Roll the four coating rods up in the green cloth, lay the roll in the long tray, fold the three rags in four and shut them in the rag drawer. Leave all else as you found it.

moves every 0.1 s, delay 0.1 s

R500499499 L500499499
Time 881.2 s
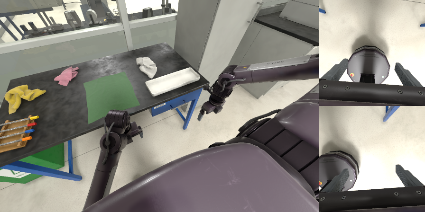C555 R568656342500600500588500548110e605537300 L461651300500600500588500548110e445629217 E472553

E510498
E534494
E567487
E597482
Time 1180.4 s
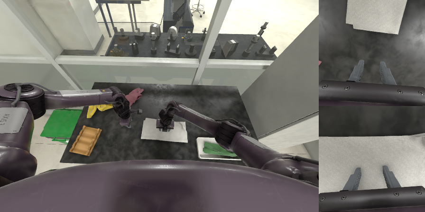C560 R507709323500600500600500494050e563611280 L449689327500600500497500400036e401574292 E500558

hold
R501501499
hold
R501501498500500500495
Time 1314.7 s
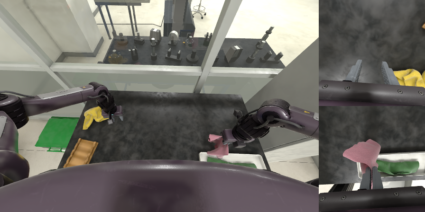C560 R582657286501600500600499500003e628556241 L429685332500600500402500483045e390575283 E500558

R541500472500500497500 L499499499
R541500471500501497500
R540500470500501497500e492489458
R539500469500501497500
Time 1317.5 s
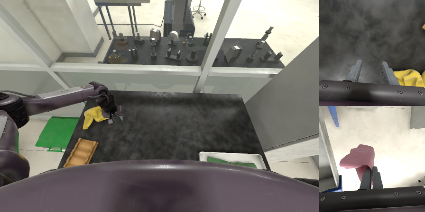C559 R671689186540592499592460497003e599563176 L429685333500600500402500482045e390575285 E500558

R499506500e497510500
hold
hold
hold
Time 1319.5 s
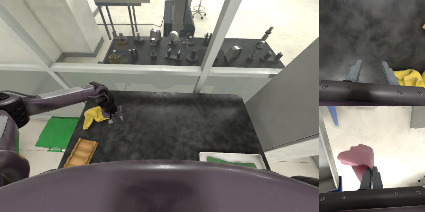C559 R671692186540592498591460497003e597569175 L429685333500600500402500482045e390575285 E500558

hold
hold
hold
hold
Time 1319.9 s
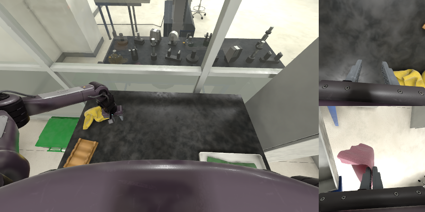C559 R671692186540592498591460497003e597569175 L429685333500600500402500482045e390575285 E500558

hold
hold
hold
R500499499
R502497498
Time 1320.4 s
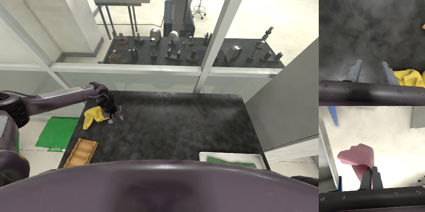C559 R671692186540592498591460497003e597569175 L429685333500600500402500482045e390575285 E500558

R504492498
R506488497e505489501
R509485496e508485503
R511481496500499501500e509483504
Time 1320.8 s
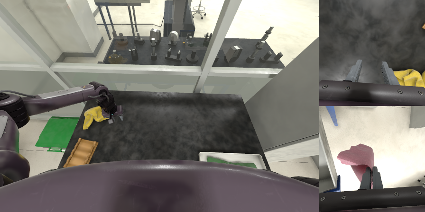C559 R673689185540592498591460497003e598567175 L429685333500600500402500482045e390575285 E500558

R512477496e510479505
R513475497501499500500e511477506
R513473499501499500500e511476507
R513472501500498500500e511475509 Le500499500
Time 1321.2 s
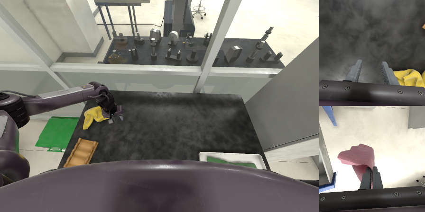C559 R679678184539592499592461498003e604555178 L429685333500600500402500482045e390575285 E500558

R511472503e511473511
R508474506500499501500e512473514
R505476508500498501500e511472516
R501479509e510473517
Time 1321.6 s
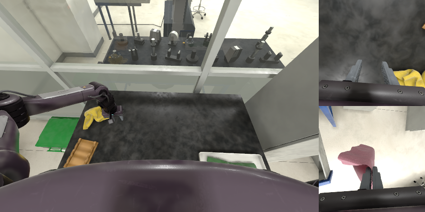C559 R683668186538592500592462500003e608546182 L429685333500600500402500482045e390575285 E500558

R493484510e509472519
R489489509501500501500e511475523
R492494508e515481530
R502498508e521491538
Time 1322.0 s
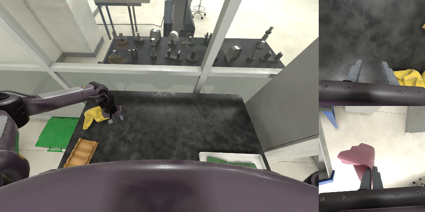C559 R682661190538593500593462501003e612534191 L429685333500600500402500482045e390575285 E500558

R510502510500499501500e523499544
R513505511500498501500e522507544
R509508510500497500500e519513542
R503510507500498500500e514514537
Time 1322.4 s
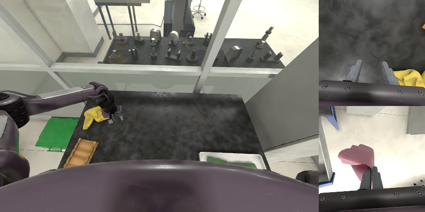C559 R685662195536593501593464503003e621533209 L429685333500600500402500482045e390575285 E500558

R498511505e510515529
R496510503e508516524
R494511501e506516520
R493512499500500500500e505517516
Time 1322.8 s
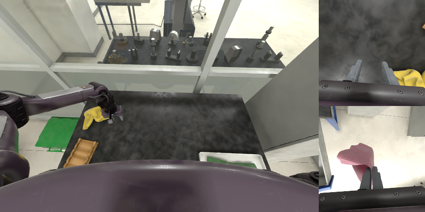C560 R685667198536593501593464504003e626539223 L428685333500600500402500482045e390575284 E500558

R491513498500501501500e503514512
R488513496e502513510
R487512495501501500500e501511507
R486510492500502500500e501510505
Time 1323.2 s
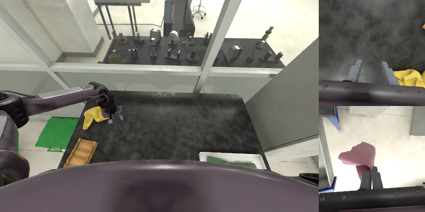C560 R681673197535594501594465503003e628546229 L429685333500600500402500482045e390575284 E500558

R486509492500503500500e501509503
R487509492500503500500e501510502
R488507492500503500500e501509503
R489505493500502500500e501507502
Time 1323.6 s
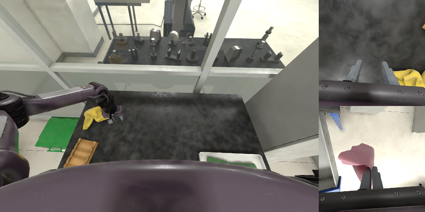C559 R675678194534594500594466499003e629552231 L429685333500600500402500482045e390575284 E500558

R493503494500502500500e500503500
hold
hold
R498500499
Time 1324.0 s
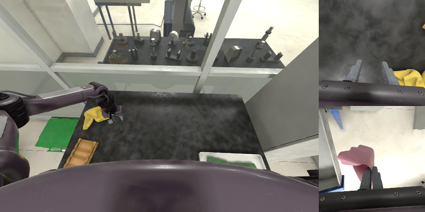C559 R673680192534594499594466497003e628553231 L429685333500600500402500482045e390575284 E500558

hold
R499499499
hold
hold
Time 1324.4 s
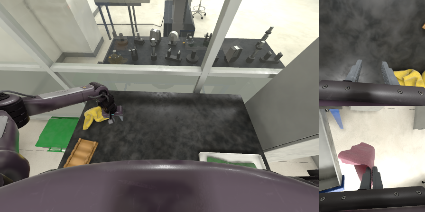C559 R673680192534594499594466497003e628553231 L429686333500600500402500482045e390575284 E500558

R498498499
hold
hold
hold
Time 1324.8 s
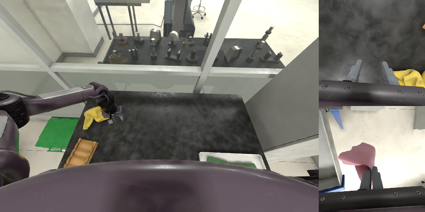C559 R672679192534594499594466497003e628552231 L429686333500600500402500482045e390575284 E500558

hold
hold
hold
R499503497
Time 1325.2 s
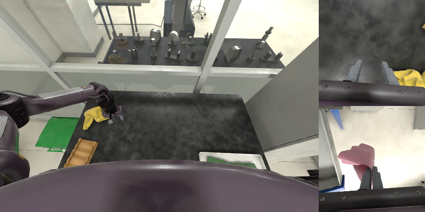C559 R672679192534594499594466497003e628553231 L429686333500600500402500482045e390575284 E500558

R498507494500500499500
R497513491500500497500
R495519490500500496500
R492524489500500496500
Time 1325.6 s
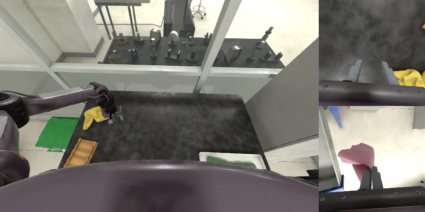C560 R672683190536593498593464497003e628557231 L429686333500600500402500482045e390575284 E500558

R489525488500500496500
R483525490500500496500
R478524492
R474518495
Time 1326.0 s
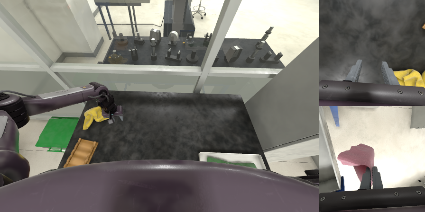C559 R667694186541591499591459497003e626570230 L429685333500600500402500482045e390575284 E500558

R471512497500500499500
R468508499
R466506500
R465507499
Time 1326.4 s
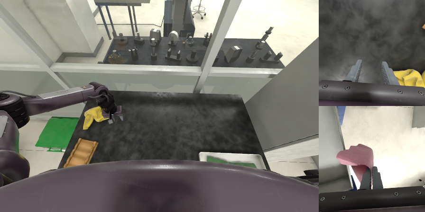C559 R655701185542591498591458497003e625575229 L429686333500600500402500482045e390575284 E500558

R466509499
R468511499
R469514499
R471517499
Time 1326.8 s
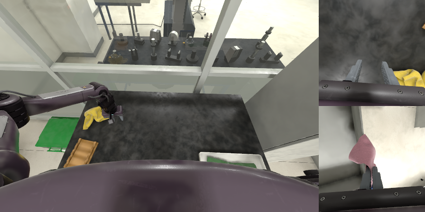C559 R640705185542591498591458497003e624579229 L429686333500600500402500482045e390575284 E500558

R473519499
R476522500
R479524500
R483523499
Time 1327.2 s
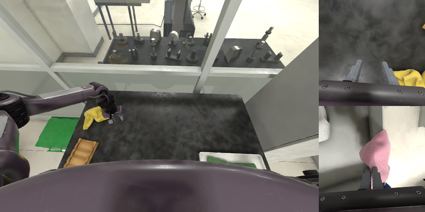C559 R628714185542591499591458497003e620588227 L429686333500600500402500482045e390575284 E500558

R486522499
R491516499
R495510500
R498504499
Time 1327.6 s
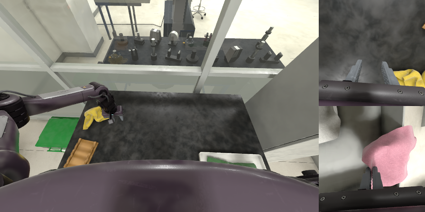C559 R622724185542591499591458497003e614597225 L429686333500600500402500482045e391575285 E500558

hold
hold
hold
hold
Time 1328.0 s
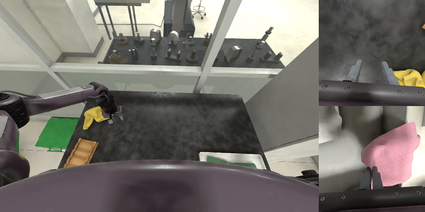C559 R622725185542591499591458497003e614597225 L429686333500600500402500482045e390575285 E500558

hold
R500501500
hold
hold
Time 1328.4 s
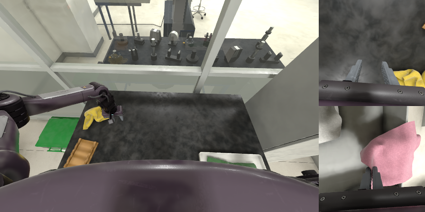C559 R622725185542591499591458497003e614597225 L429686333500600500402500482045e390575285 E500558

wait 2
R499501499
R499503499
R499507498
R499510498
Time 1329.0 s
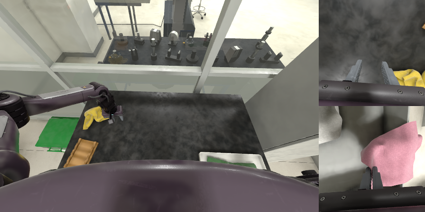C559 R622726185542591499591458497003e613598225 L429686333500600500402500482045e390575285 E500558

R498512498e492511500
R498514498e491512499
R497515498e490512497
R497514496
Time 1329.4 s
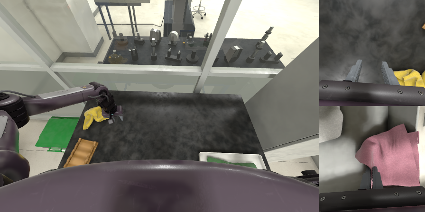C559 R621731185542591499591458497003e610602224 L429685333500600500402500482045e390575285 E500558

R497513498
R497510498
R498507498
R498504499
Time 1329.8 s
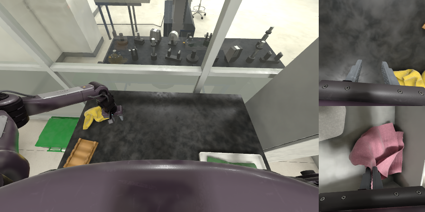C559 R620737184542591499591458497003e605607221 L429685333500600500402500482045e390575285 E500558

R499502499
hold
hold
hold
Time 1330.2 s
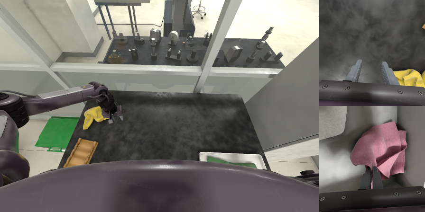C559 R620738183542591499591458497003e604607221 L429685333500600500402500482045e390575284 E500558

R500495500
R500488499500500501500
R501478499500500502500
R502469498500500502500
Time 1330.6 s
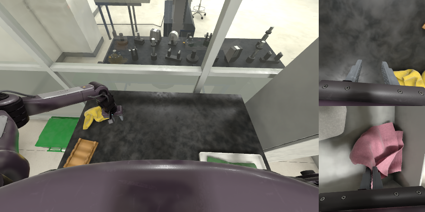C559 R620732183541591498591459497003e609603223 L429685333500600500402500482045e390575285 E500558

R505462498501500502500
R507458499501500503500e524469511
R511457499500499503500
R514458499500500502500
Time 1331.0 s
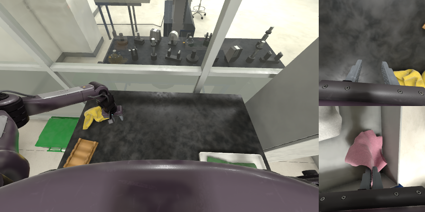C559 R623716183538593499593462497003e617593226 L429685333500600500402500482045e390575285 E500558

R519459499501500502500
R524460499
R528464499500500501500
R530468499500500502500
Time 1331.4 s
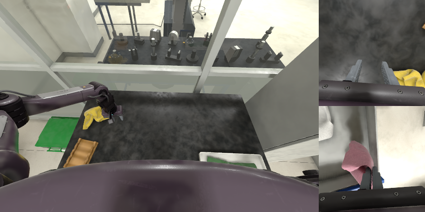C559 R632698183535594499593465497003e625576228 L429685333500600500402500482045e390575284 E500558

R534470500
R537473500
R540479500
R543485500
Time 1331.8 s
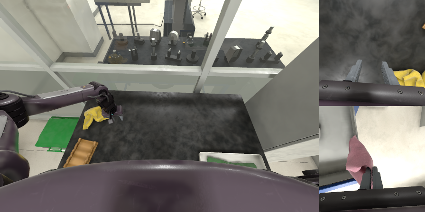C559 R648686183534594499594466497003e628562230 L429685333500600500402500482045e390575284 E500558

R547494501500500498500
R547504501500500496500
R529514499500500496500
R510519498500500496500
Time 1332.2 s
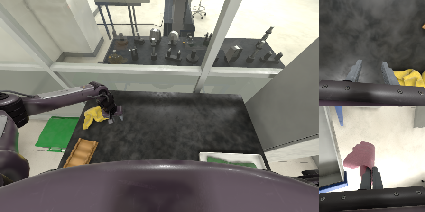C559 R668687184537593499593463497003e628564229 L429685333500600500402500482045e390575284 E500558

R499518497500500496500
R496514498
R497507498
R498502499500500499500
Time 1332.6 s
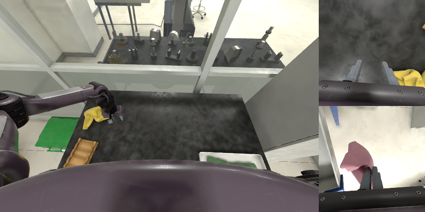C559 R668693184540592499592460497003e627569229 L429685333500600500402500482045e390575284 E500558

hold
hold
hold
hold
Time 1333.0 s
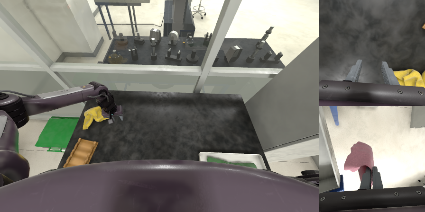C559 R668693184541591499591459497003e626570228 L429685333500600500402500482045e390575284 E500558

hold
R497502499
R494506498
R487511497500500499500
